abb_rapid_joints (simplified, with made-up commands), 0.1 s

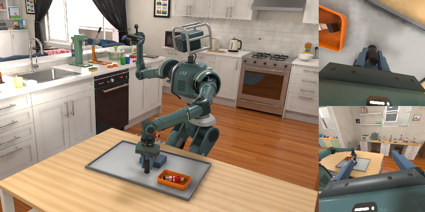R joints 38 66 44 112 -60 88 -12, 298 -359 557, 67 73 -7, 73 -65 21, 110. L joints 82 50 -97 57 -87 76 50, 555 436 42, 0 -1 -100, 68 -73 0, 30. Torso joints 398. Base. Camera 1136 1557 792, -47 -82 -32, -87 48 4
T_ROB_R: MoveAbsJ [37.9,65.9,44.1,112.3,-59.8,87.8,-12.0], v10, fine, tool0;
T_ROB_R: g_MoveTo 110.0;
T_ROB_L: MoveAbsJ [82.1,49.8,-97.2,56.8,-86.7,76.1,49.9], v10, fine, tool0;
T_ROB_L: g_MoveTo 30.3;
Set_torso [397.9];
Set_base [0.0,0.0,0.0];

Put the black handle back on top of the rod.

T_ROB_R: MoveAbsJ [37.9,65.9,44.2,112.3,-59.8,87.9,-11.9], v10, fine, tool0;
T_ROB_L: MoveAbsJ [83.1,50.2,-97.0,57.6,-86.8,77.1,50.3], v40, fine, tool0;
T_ROB_L: g_MoveTo 25.9;
Set_base [-0.2,0.0,0.0];
